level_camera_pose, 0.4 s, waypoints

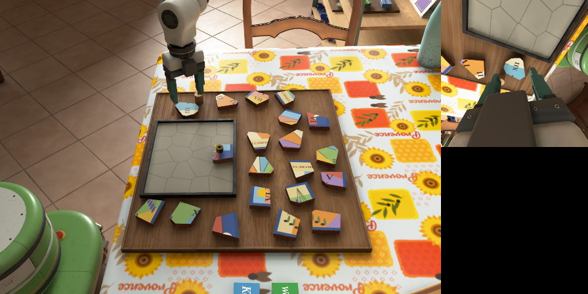R -119 680 956, -1 100 0, -88 -1 -47, 65. Base. Camera 759, -3 68 74, 100 4 0
R470670489499600500412499453065 B500500500

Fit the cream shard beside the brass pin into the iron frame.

R471678489500600500412500453065
